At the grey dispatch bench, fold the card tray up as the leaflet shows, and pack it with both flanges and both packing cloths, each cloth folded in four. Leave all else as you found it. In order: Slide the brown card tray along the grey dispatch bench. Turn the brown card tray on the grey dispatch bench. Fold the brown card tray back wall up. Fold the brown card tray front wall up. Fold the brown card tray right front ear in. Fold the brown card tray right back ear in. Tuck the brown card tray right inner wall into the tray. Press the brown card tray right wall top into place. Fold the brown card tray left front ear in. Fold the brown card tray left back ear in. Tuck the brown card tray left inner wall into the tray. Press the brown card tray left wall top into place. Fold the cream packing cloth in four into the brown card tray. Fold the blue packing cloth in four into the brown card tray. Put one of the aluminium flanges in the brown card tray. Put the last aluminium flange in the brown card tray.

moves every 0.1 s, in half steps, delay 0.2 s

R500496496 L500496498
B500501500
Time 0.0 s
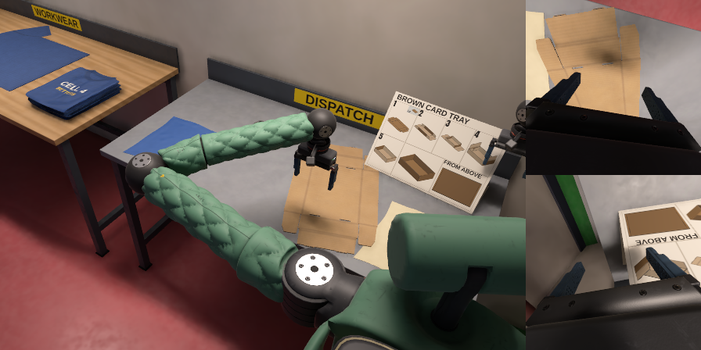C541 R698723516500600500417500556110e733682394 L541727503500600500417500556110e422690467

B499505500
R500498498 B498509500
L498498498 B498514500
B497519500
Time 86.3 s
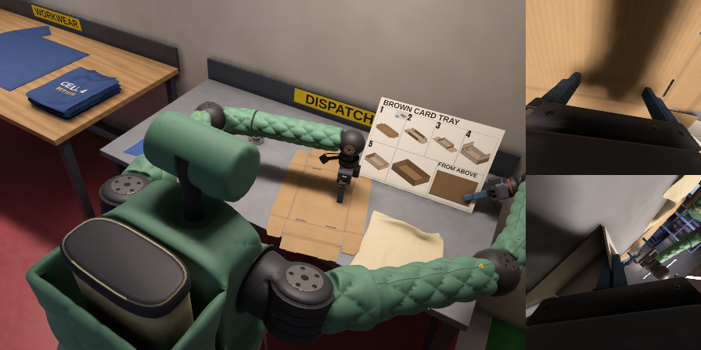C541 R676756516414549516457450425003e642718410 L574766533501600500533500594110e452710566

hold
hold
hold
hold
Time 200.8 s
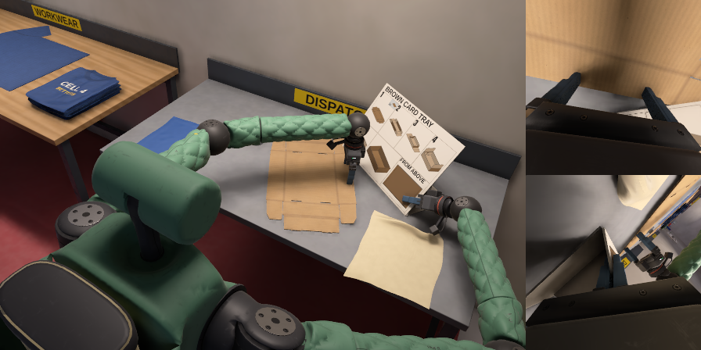C541 R624757516443545569420450466003e629727354 L583764557501600500506500600110e457707534

R494496499
L497504499502498499500
R496496501
R494498502 L499504498501498502500
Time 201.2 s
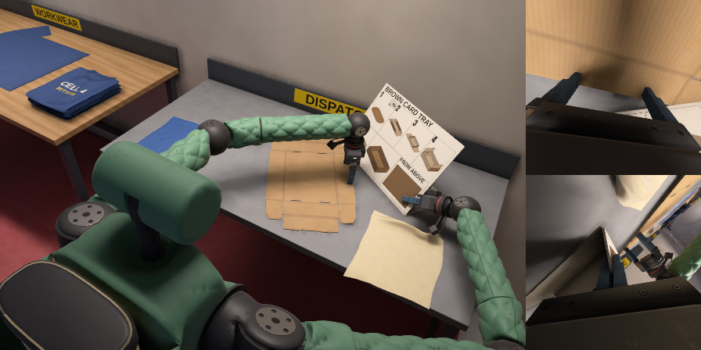C541 R624757516443545569420450466003e629727354 L583764557500600500505500600110e457707534

L499504498501496502500
hold
R494496499
R493496500 L498504501503498501500
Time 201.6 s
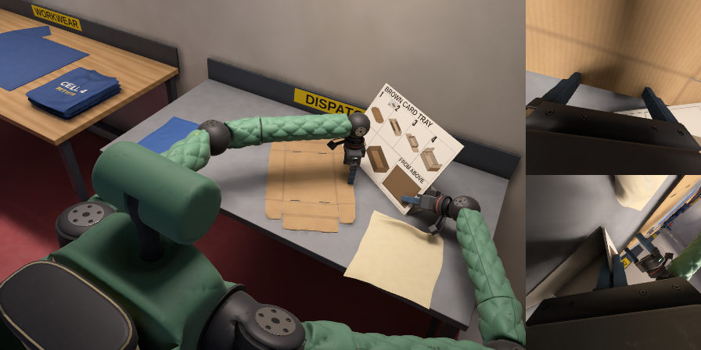C541 R623757516443545569420450466003e629727354 L583764557500600499502501600110e457707533

hold
L499504498503498501500
R496496501 L499504498503498501500
R496496501 L499502498502498499500
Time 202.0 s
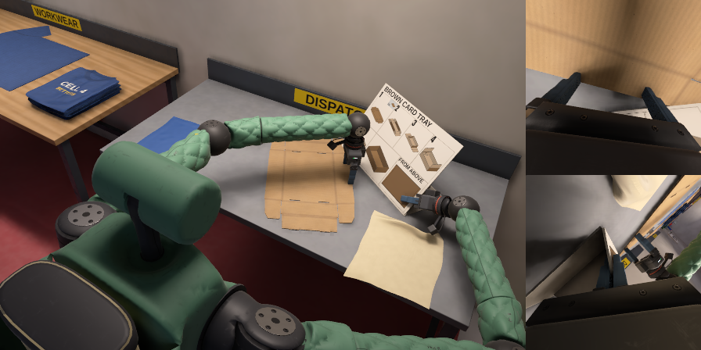C541 R623757516443545569420450466003e629727354 L583764557500600499501501600110e458707533

L499502498502498499500
R494496499
hold
hold
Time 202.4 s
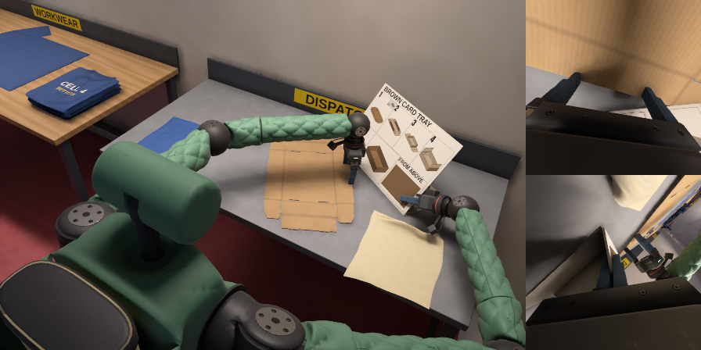C541 R623757516443545569420450466003e629727354 L583764557500600499499501600110e457707533

hold
hold
hold
hold
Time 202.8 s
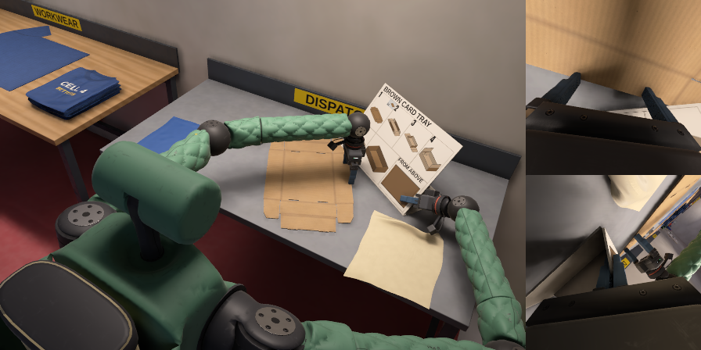C541 R622757516443545569420450466003e629727354 L583764557500600500499500600110e457707533

hold
hold
L497504499
hold
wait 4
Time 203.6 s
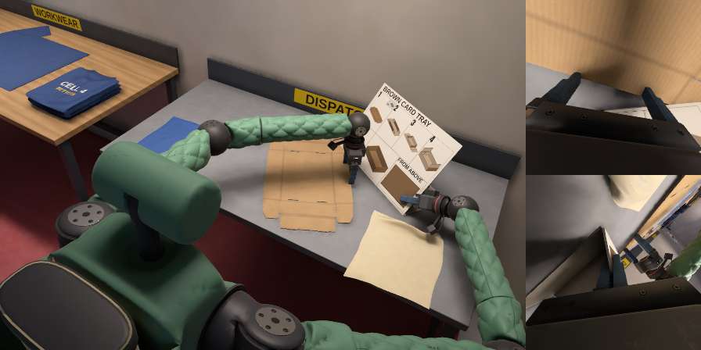C541 R622757516442545568420450466003e629727354 L583764557501600500498500600110e458707533

hold
hold
hold
hold
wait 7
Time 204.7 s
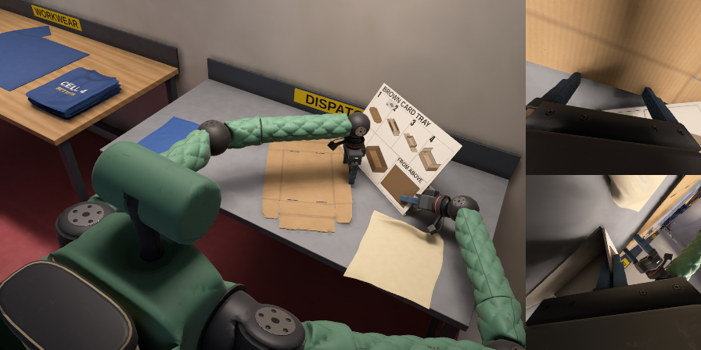C541 R622757516442545568420450465003e629727354 L583764557501600500498500600110e458707533

hold
hold
hold
hold
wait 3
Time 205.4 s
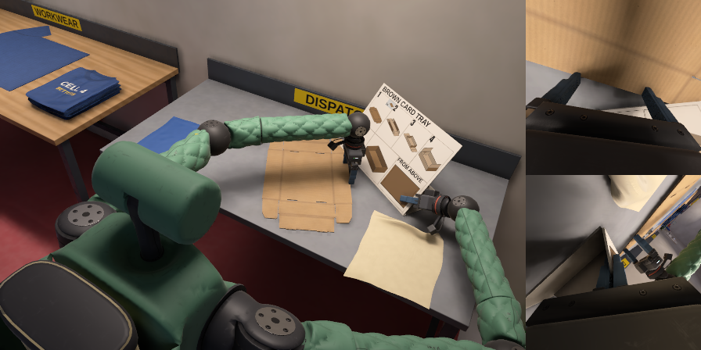C541 R622757516442545568421450465003e629727354 L583764557501600500498500600110e458707533

hold
hold
hold
hold
hold
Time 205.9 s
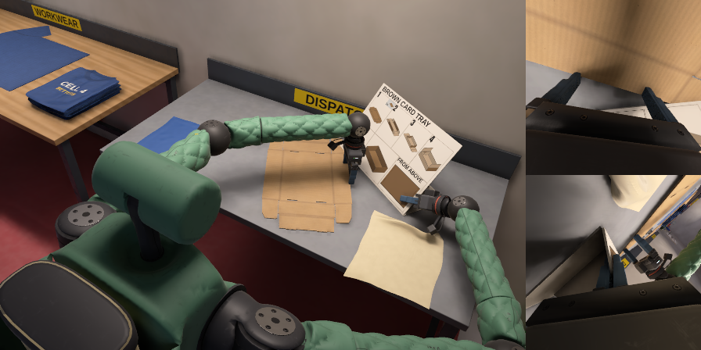C541 R622757516442545568421450465003e629727354 L583764557501600500498500600110e458707533

hold
hold
hold
hold
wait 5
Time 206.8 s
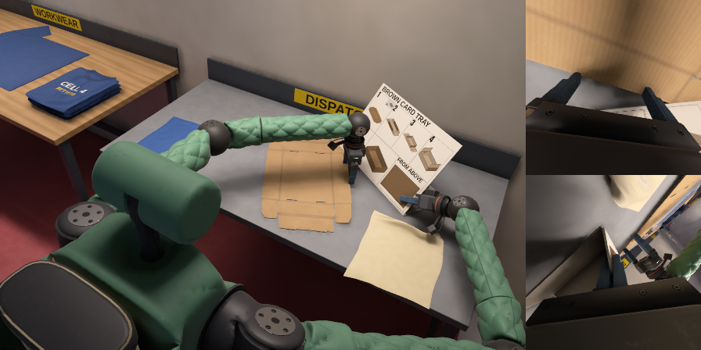C541 R622757516442545568421450465003e629727354 L583764557501600500498500600110e458707533

hold
hold
hold
hold
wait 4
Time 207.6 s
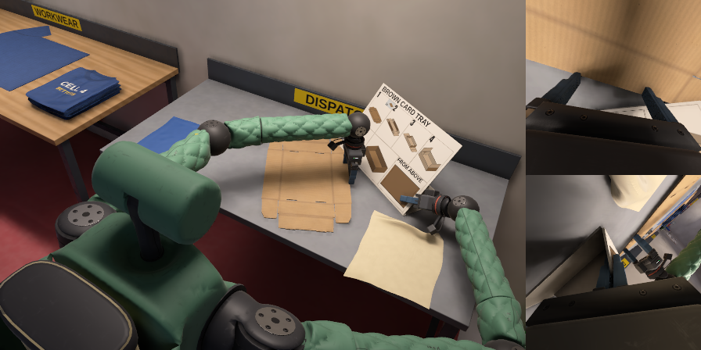C541 R622757516442545568421450465003e629727354 L583764557501600500498500600110e458707533

hold
hold
hold
hold
hold
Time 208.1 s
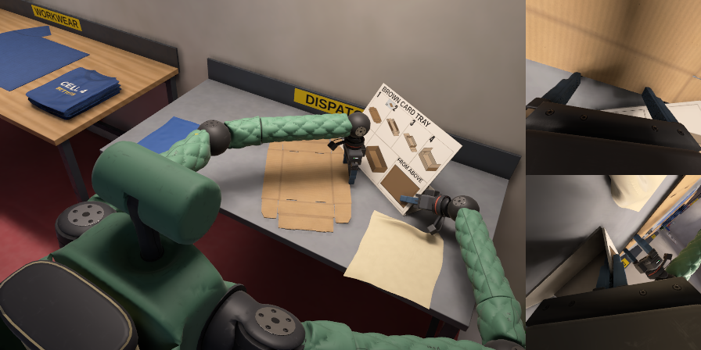C541 R622757516442545568421450465003e629727354 L583764557501600500498500600110e458707533

hold
hold
hold
hold
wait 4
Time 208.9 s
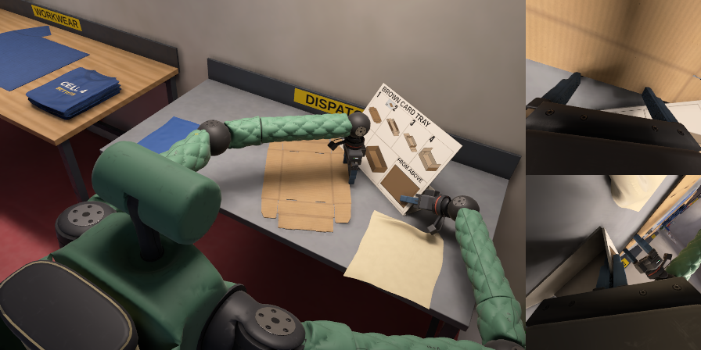C541 R622757516442545568421450465003e629727354 L583764557501600500498500600110e458707533

hold
hold
hold
hold
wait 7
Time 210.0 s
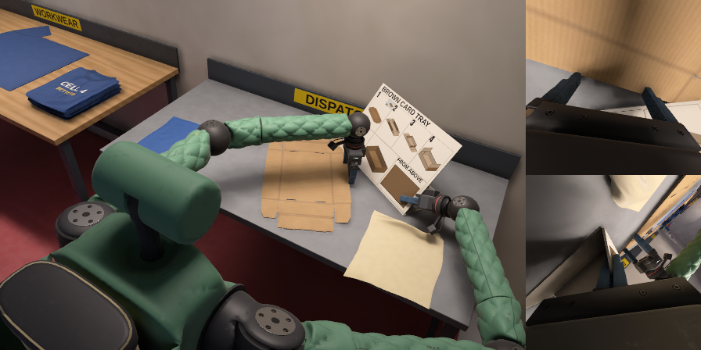C541 R622757516442545568421450465003e629727354 L583764557500600500498500600110e458707533

hold
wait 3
L492504498
L487504499500506500500
L486504500501508502500
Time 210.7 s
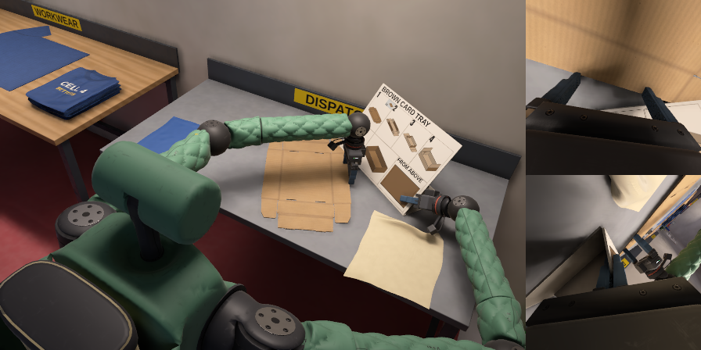C541 R622757516442545568421450465003e629727354 L583764557500600500498500600110e458707533

L484504501501508502500
R500498500 L482506502501508502500
L481506503
L479506502501506502500
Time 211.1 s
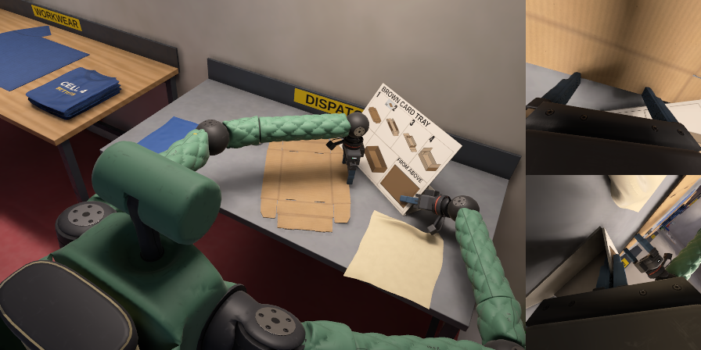C541 R622757516442545568421450465003e629727354 L582764557500600500502500600110e456707534

L481506501501508502500
L482506502501508502500
L482506502501508502500
hold
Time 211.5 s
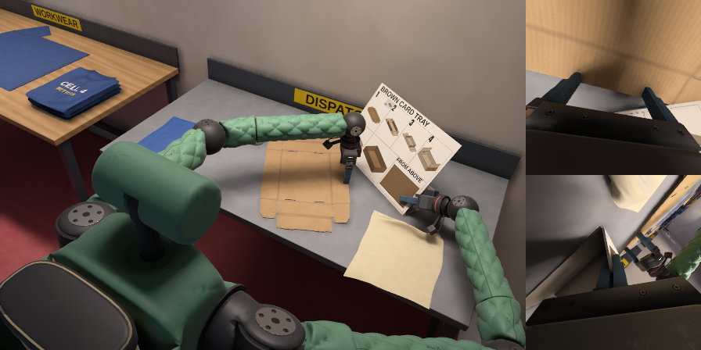C541 R622757516441544568421450464003e629728354 L579764557501600499505501600110e453708535

hold
hold
hold
hold
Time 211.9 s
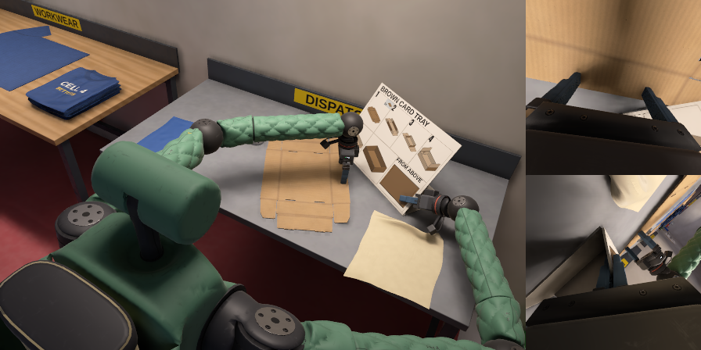C541 R622757516441544568421450464003e629728354 L577764557501600500508500600110e451708536

hold
hold
hold
hold
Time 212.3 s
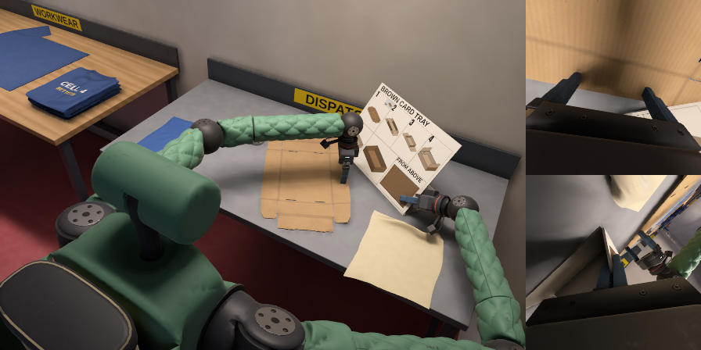C541 R622757516441544568421450464003e629728354 L577764558501600500508500600110e451708536

hold
R502498499501502497500
hold
hold
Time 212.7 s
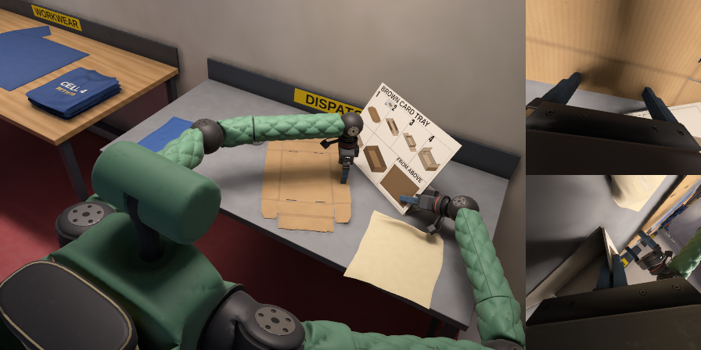C541 R622757516441544568421450464003e629728354 L577764558501600500508500600110e451708536

hold
hold
hold
hold
hold
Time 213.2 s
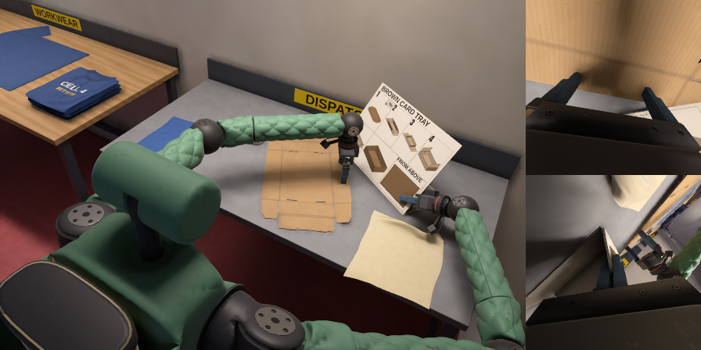C541 R622757516442544568421450464003e629728354 L577764558501600500508500600110e451708536

hold
hold
hold
hold
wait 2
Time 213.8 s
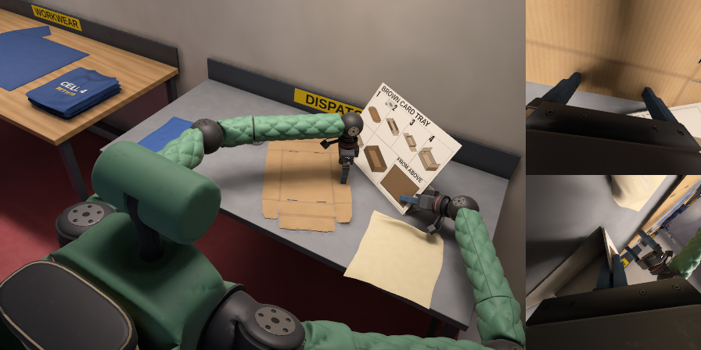C541 R622757516442544568421450465003e629728354 L577764557501600500509500600110e451708536

hold
hold
hold
hold
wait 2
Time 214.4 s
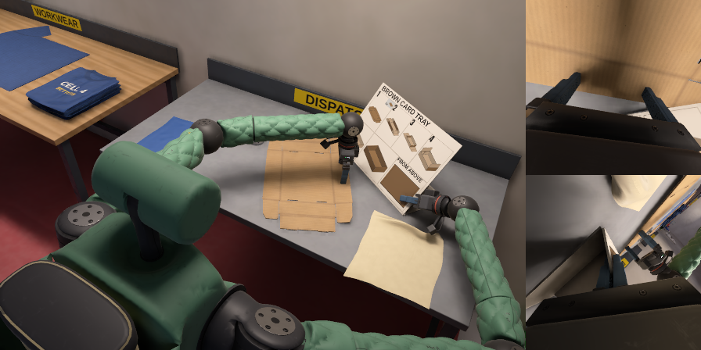C541 R622757516442544568421450465003e629728354 L577764558501600500508500600110e451708536

hold
hold
hold
hold
hold
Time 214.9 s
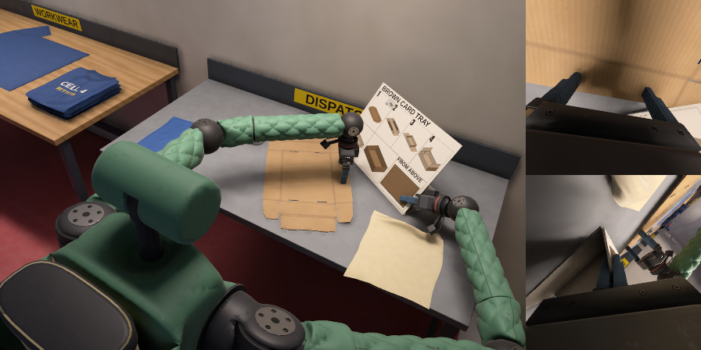C541 R622757516442544568421450465003e629728354 L577764558501600500508500600110e451708536

hold
hold
hold
hold
hold
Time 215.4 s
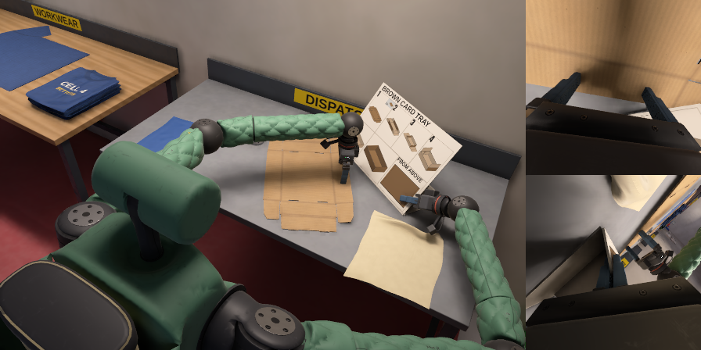C541 R622757516442544568421450465003e629728354 L577764558501600500508500600110e451708536

hold
hold
hold
hold
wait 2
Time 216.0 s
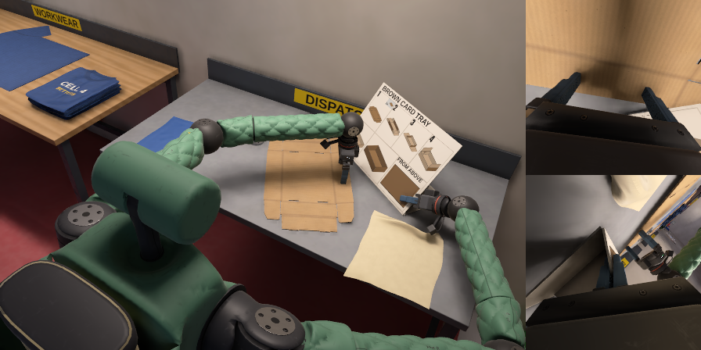C541 R622757516442544568421450465003e629728354 L577764558501600500508500600110e451708536

hold
hold
hold
hold
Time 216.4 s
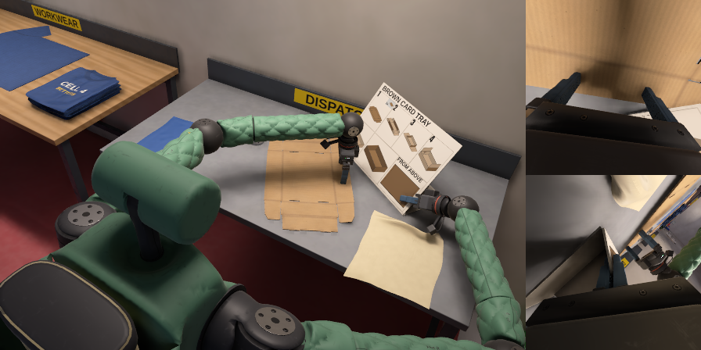C541 R622757516442544568421450465003e629728354 L577764558501600500508500600110e451708536

hold
hold
hold
hold
hold
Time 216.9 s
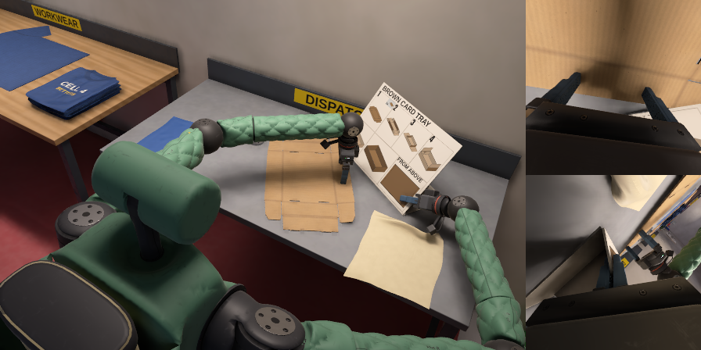C541 R622757516442544568421450465003e629728354 L577764558501600500508499600110e451708536

hold
hold
hold
hold
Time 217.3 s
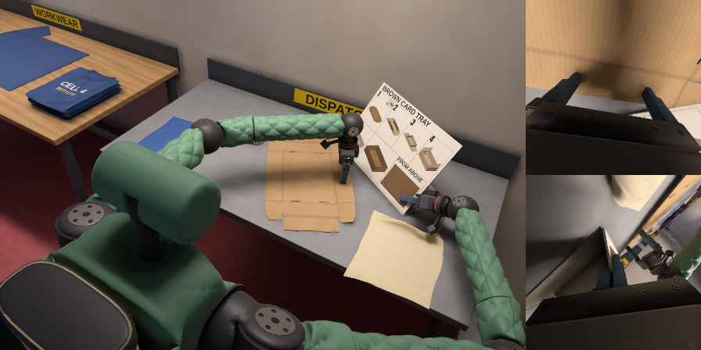C541 R622757516442544568421450465003e629728354 L577764558501600501509499600110e451708536

hold
hold
hold
hold
